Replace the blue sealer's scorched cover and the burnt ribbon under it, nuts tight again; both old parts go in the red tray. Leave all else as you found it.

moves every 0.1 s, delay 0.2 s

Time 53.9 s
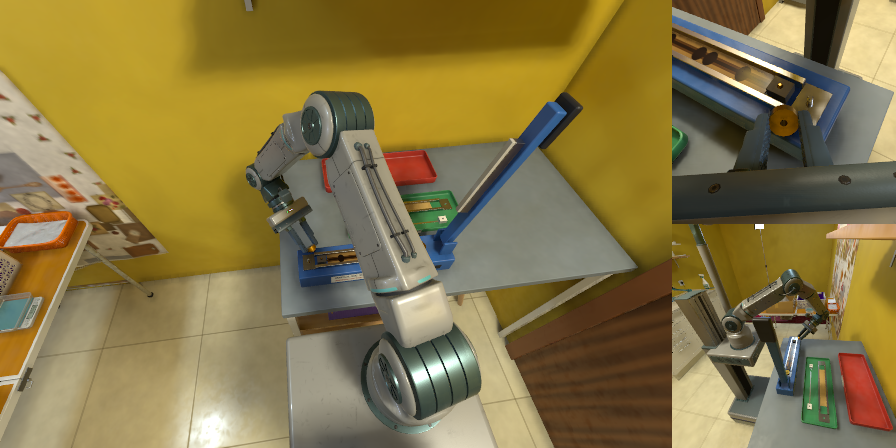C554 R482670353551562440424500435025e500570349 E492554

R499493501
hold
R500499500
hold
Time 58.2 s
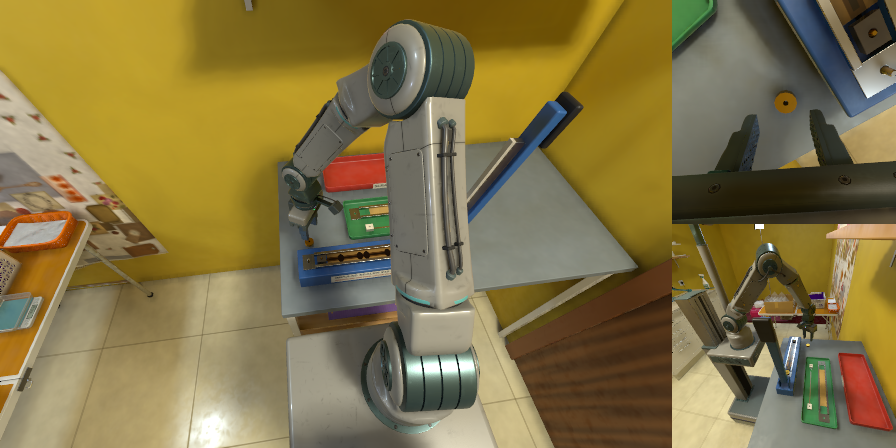C554 R483670368500600500460500408046e526542333 E492554

R550494489500500500497
R554497488e531488483
R554497487e531490483
R554497487
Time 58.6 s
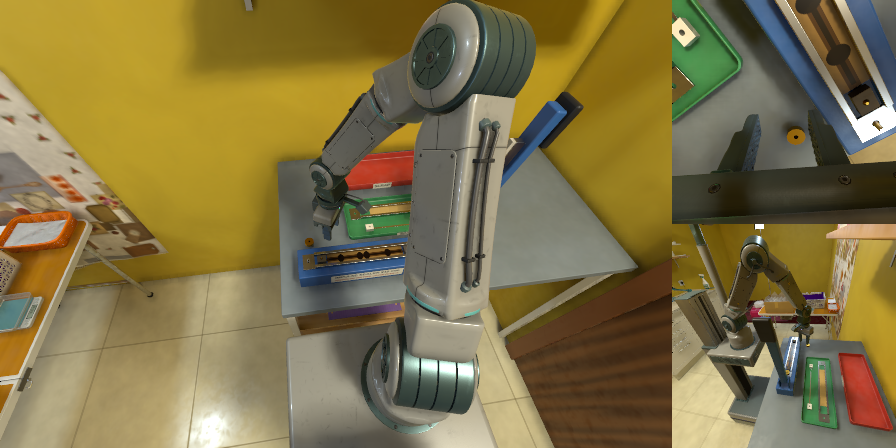C554 R502667363500600501460500408043e537536325 E492554

R554497487
R554497487
R553497487
R553497488
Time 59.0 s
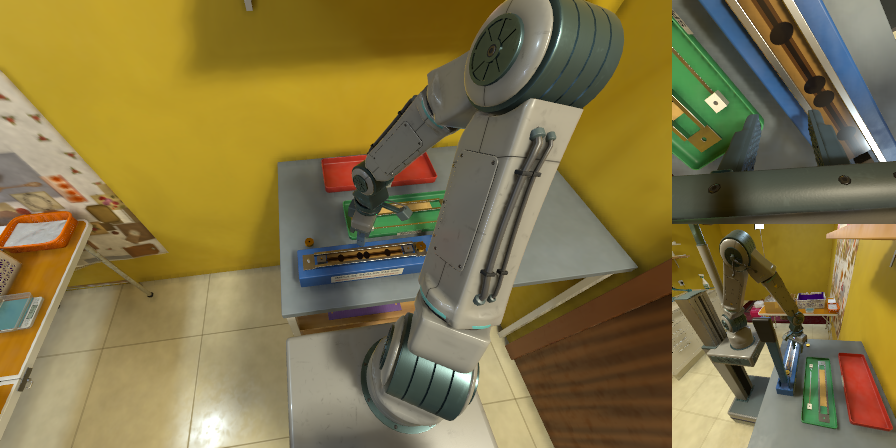C554 R524666358499600501460500408043e549532317 E492554

R551498490499500499500
R548498494
R542499498
R532499501
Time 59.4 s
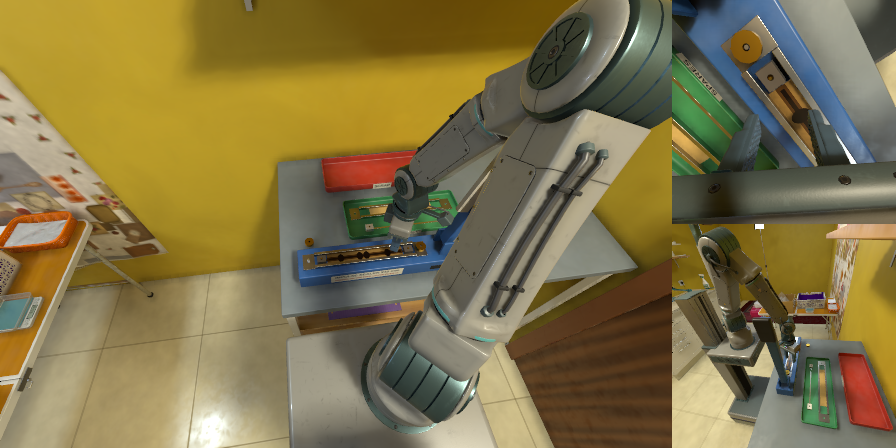C554 R545665354500600500460500408043e558531309 E492554

R521500502
R510500502
hold
hold
